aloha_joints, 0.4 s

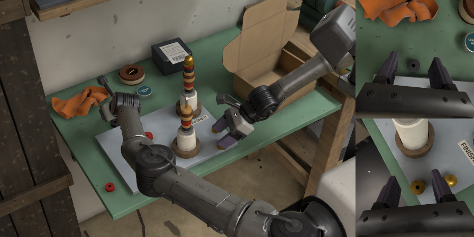R joints 100 20 -123 99 -102 16 23, 550 39 866, 27 65 -71, 92 -38 0, 60. L joints 82 23 -94 41 -109 37 28, 829 277 868, 71 -2 -71, -3 -100 0, 59. Torso joints 487. Base. Camera -318 708 1989, 62 -37 -69, -52 -85 -1
[1.424, 0.402, -1.643, 0.718, -1.902, 0.649, 0.485, 0.63, 1.751, 0.343, -2.154, 1.724, -1.786, 0.271, 0.397, 0.64, 0.487, 0.000, 0.000, 0.000]

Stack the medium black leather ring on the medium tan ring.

[1.394, 0.332, -1.629, 0.582, -1.879, 0.618, 0.438, 0.63, 1.751, 0.344, -2.154, 1.725, -1.785, 0.270, 0.396, 0.64, 0.487, 0.000, 0.000, 0.000]
